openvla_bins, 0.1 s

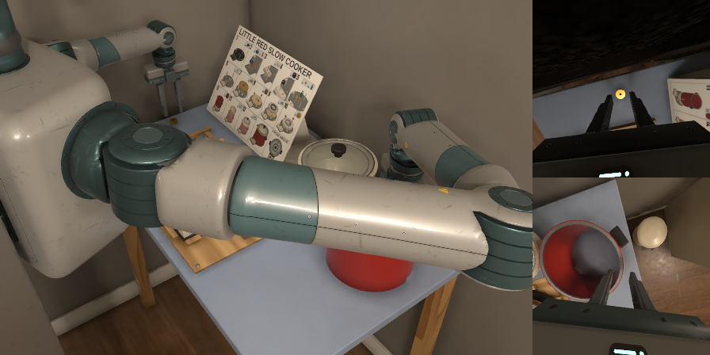R 261 116 1072, 2 77 64, 17 63 -76, 38. L -304 -219 1693, 2 76 64, 88 -32 36, 40. Base. Camera 961, -2 -77 -64

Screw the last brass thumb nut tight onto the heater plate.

128 128 128 128 128 128 75 128 131 130 128 128 128 79 128 128 128
